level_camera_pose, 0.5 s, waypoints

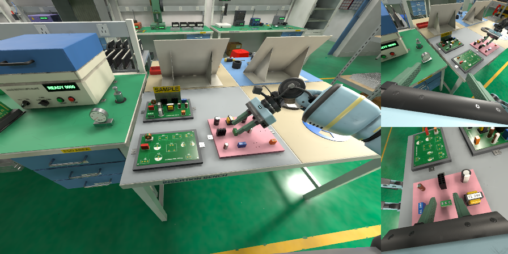R 191 366 364, -70 71 -8, -12 0 99, 41. L -423 134 145, 44 52 73, 81 13 -58, 110. Base. Head -3 45. Camera 420, 0 71 70, 100 0 0
R548591341430571492488500599041 L394533286544552573581513442110 B500500500 E500500

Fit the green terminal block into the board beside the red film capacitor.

R548597341431572492488500599041 E501500
